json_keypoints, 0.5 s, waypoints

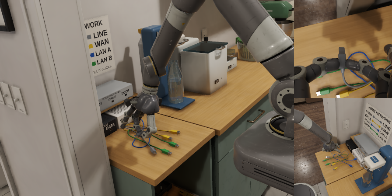R 592 108 81, 14 27 -95, 97 -24 7, 9, tips 0 -18 157, 30 94 176, 0 14 160, -30 94 176. Base. Camera -203 773 662, 68 -62 -38, -70 -71 -10
{"arm": {"points": [575.5, 75.5, 194.9, 578.0, 111.4, 79.5, 606.1, 104.5, 81.6], "thumb": [0.0, -18.4, 157.2], "index": [30.3, 94.2, 176.0], "middle": [0.0, 13.9, 160.1], "ring": [-30.3, 94.2, 176.3]}, "base": [0.0, 0.0, 0.000]}

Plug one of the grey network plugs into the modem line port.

{"arm": {"points": [618.9, 103.2, 188.5, 641.0, 128.2, 72.8, 655.7, 114.7, 74.4], "thumb": [0.0, -7.3, 150.9], "index": [30.3, 94.8, 175.9], "middle": [0.0, -5.1, 149.4], "ring": [-30.3, 94.1, 176.3]}, "base": [0.1, 0.0, 0.000]}
